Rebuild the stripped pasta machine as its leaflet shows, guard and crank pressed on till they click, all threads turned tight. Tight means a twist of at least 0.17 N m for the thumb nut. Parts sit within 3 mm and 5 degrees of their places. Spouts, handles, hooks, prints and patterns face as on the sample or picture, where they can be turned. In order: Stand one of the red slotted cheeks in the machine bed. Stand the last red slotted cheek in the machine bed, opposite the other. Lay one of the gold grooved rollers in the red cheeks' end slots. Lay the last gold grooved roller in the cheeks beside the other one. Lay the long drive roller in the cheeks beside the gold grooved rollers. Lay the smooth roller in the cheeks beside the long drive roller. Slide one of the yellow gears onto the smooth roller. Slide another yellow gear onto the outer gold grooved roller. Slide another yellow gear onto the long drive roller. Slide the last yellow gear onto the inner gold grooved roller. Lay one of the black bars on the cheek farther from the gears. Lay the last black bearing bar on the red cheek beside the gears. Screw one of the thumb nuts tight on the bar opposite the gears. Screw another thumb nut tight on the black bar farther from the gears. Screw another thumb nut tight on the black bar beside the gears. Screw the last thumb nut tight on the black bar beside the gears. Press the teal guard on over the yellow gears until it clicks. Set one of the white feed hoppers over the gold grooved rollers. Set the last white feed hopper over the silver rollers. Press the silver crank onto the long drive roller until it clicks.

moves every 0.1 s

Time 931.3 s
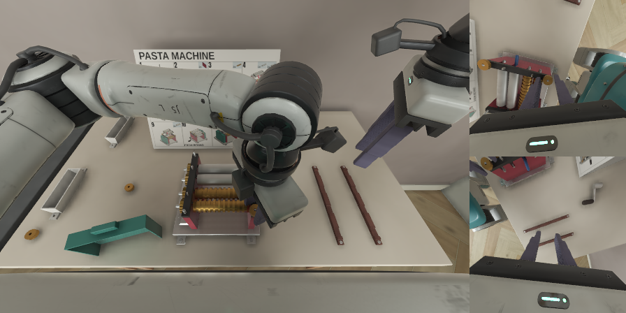C553 R568570306500600500547500588037e628510262 L511590283500600499540500408035e440532306 E500553

hold
hold
L500492500
L499482501500499500510
L491471503500496500500e491473498
L481465506500491500500e478465496
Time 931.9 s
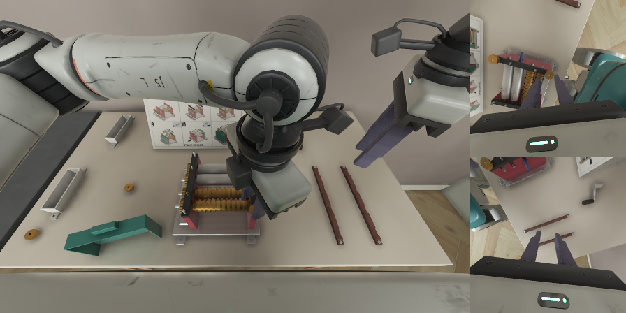C553 R568570306500600500547500588037e627510262 L508580284500600500544500410035e438526306 E500553

L468473510500482500500e465475494
L458487513500473500500
L454497514500470500500
L454501514499469500500
L455504514499469501500
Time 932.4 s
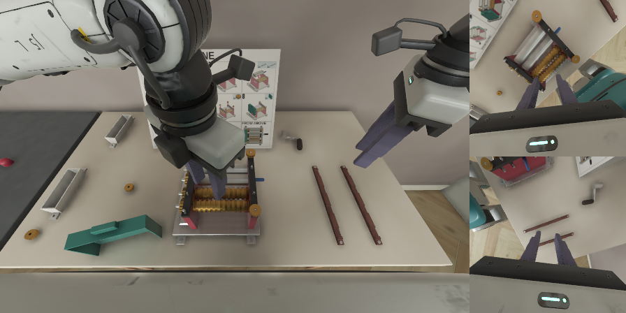C553 R568570306500600500547500588037e628510262 L486575291501600499583499444045e414521301 E500553

L455507514500469501500
L455509514500469501500
L455511514500470501500
L455513513500470501500e459506470
L456514513500469501500
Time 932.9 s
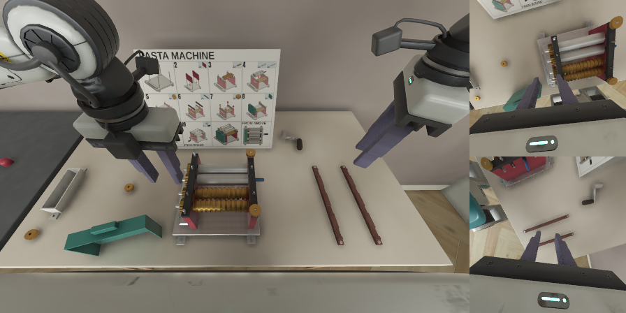C553 R568570306500600500547500588037e628510262 L463580298501600500600499493045e389525287 E500553

L457515513500469501500
L458516514500470500500
L458518513500470500500
L458520513500469501500
L459522513500469501500
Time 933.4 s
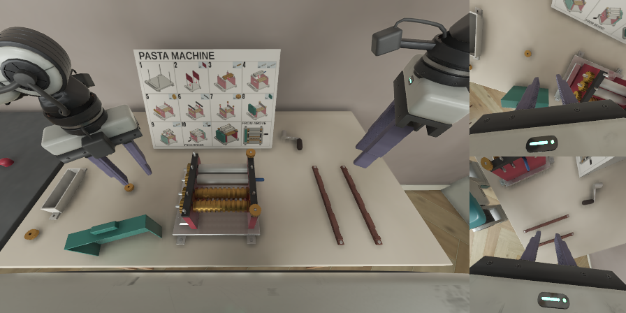C553 R568570306500600500547500588037e628510262 L440590305501600499587500550045e374531269 E500553

L461523512500470501500
L462525512501470501500
L464528511501471501500
L471532509501476500500
L479532507501483500500
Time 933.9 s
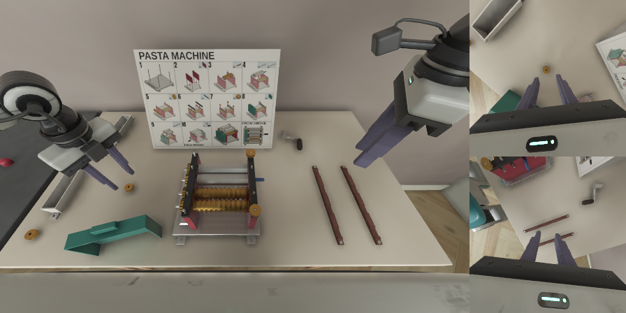C553 R568570306500600500547500588037e628510262 L419607312501600500545500589045e368535257 E500553

L488525504500491500500
L495516502
L499508500
hold
L500500500
hold
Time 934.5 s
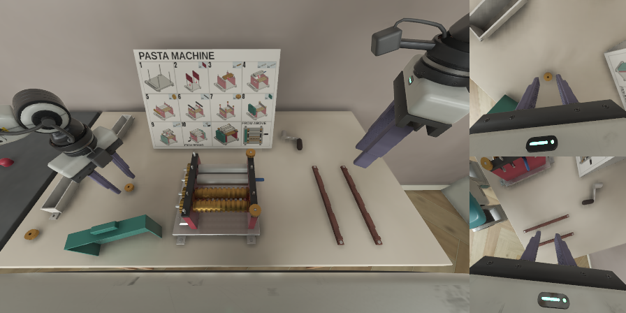C553 R568570306500600500547500588037e628510262 L417613312501600500541500591045e368537256 E500553

hold
L501505500500500501500
L501510500
L501514500
L500515500
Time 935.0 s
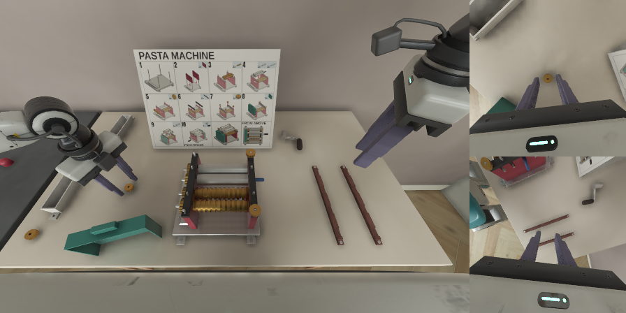C553 R568570306501600500547500588037e628510262 L417617312500600500541500591045e368538257 E500553

L500513500
L500509500
L500504500
hold
hold
L500500500500500500460
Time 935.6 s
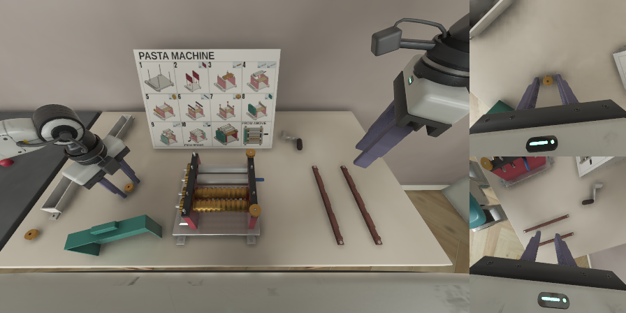C553 R568570306501600500547500588037e628510262 L417621312500600500541500591045e368539257 E500553

L500500500500500500460
L500500500500500500460
L500500500500500500460
hold
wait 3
L500491500
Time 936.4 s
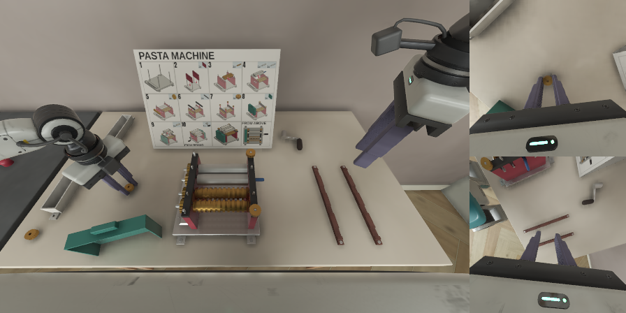C553 R568570306500600500547500588037e628510262 L417621312500600500541500591024e368539257 E500553

L501481500500499500500
L505468498500493500500
L511459494500486500500
L520461489500478500500
L529469485500472500500e504490512
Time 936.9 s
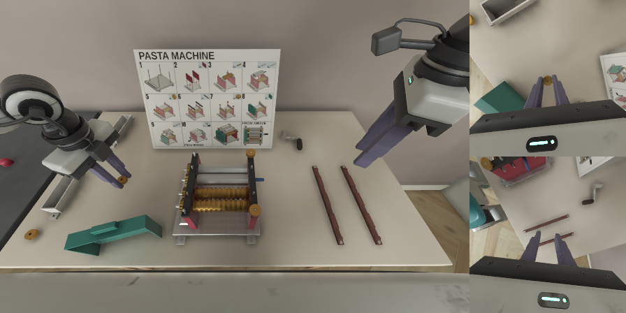C553 R568570306501600500547500588037e628510262 L422604310500600501521499598024e368536257 E500553

L534475483500469500500
L536478482499468500500
L536480481499468499500
L536480481500468499500
L536480481500468499500
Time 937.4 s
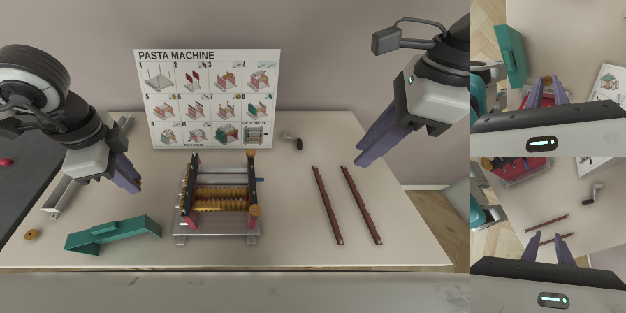C553 R568570306501600500547500588037e628510262 L441591300499600500463499593024e374532269 E500553

L537480481500468500500
L537479482500468500500
L536479482499468499500e526481528
L536480481499468499500
L536483481500468499500
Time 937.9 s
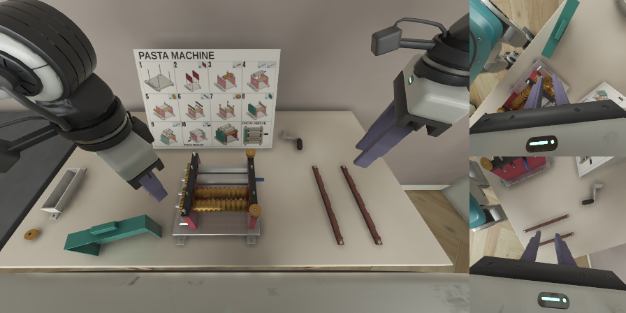C553 R568570306501600500547500588037e628510262 L461580289499600500417499556024e387523285 E500553

L534494483500472499500
L529507485499478499500
L517514491499487499500
L506514497500494500500
L501508499
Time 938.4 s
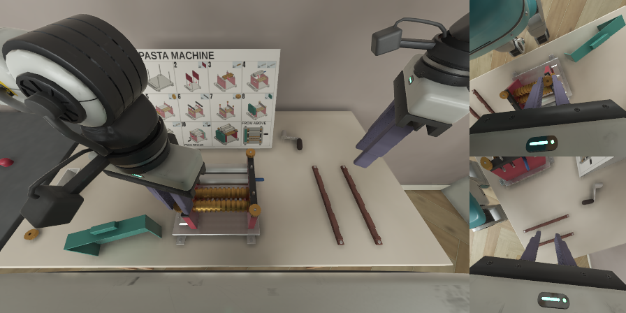C553 R568570306501600500547500588037e628510262 L473583283499600499403500525024e399520294 E500553

hold
hold
hold
hold
L500503501500500499500
L500507501
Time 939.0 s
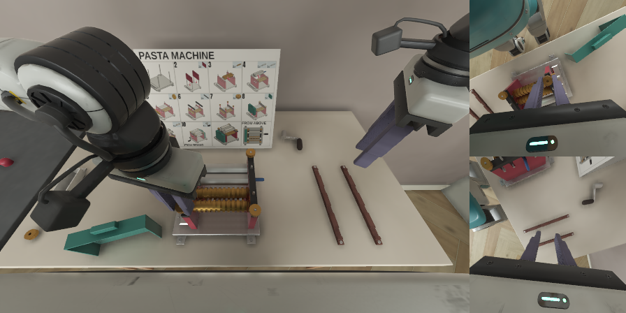C553 R568570306500600500547500588037e628510262 L473584283500600500403500525024e399521294 E500553

L500509500
L500509500
L500508500
L500507500
L500504500
